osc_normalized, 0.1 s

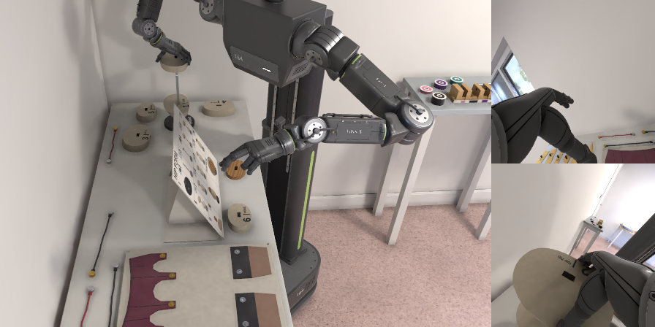R 42 -485 303, -20 -23 -95, -79 61 2, 81, tips 10 -24 97, 17 103 97, 1 99 101, -16 95 98, -25 96 80. L 471 260 409, 50 -35 -79, -81 14 -57, 81, tips 13 10 103, 20 -89 104, 5 -89 105, -8 -33 56, -18 -33 50. Base. Camera 1152 876 1124, -60 -52 -60, -68 74 4

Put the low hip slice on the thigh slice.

[0.000, 0.000, 0.000, 0.000, 0.000, 0.000, -1.00, 0.000, 0.000, 0.000, 0.000, 0.000, 0.000, 0.000, 0.000, 0.000, 0.000, 0.000, 0.000, 0.000, 0.000, 0.000, 0.000, 0.000, 0.000, 0.000, 0.000, 0.000, -1.00, 0.000, 0.000, 0.000, 0.000, 0.000, 0.000, 0.000, 0.000, 0.000, 0.000, 0.000, 0.000, 0.000, 0.000, 0.000, 0.000, 0.000, 0.000]
